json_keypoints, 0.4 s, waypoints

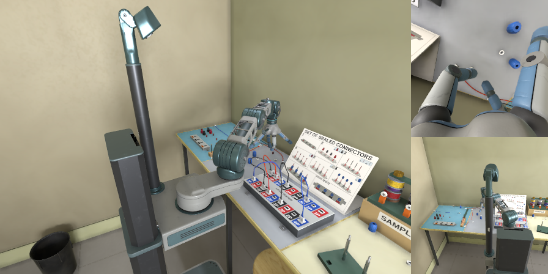R 697 268 97, 3 -1 -100, 39 92 0, 21, tips 0 -20 158, 124 0 138, 0 20 157, -124 0 138. Base. Camera -195 -678 731, 39 83 -40, 89 -45 -5
{"arm": {"points": [693.4, 269.7, 216.8, 689.4, 249.1, 96.9, 705.5, 287.1, 96.9], "thumb": [0.0, -19.9, 157.8], "index": [123.7, 0.0, 138.5], "middle": [0.0, 20.3, 157.4], "ring": [-123.9, 0.0, 138.3]}, "base": [0.0, 0.0, 0.000]}

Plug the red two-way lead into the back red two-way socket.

{"arm": {"points": [698.2, 266.8, 215.2, 679.7, 258.8, 95.2, 715.3, 276.8, 95.2], "thumb": [0.0, -20.1, 157.7], "index": [124.3, 0.0, 138.5], "middle": [0.0, 19.3, 157.4], "ring": [-123.0, 0.0, 138.5]}}
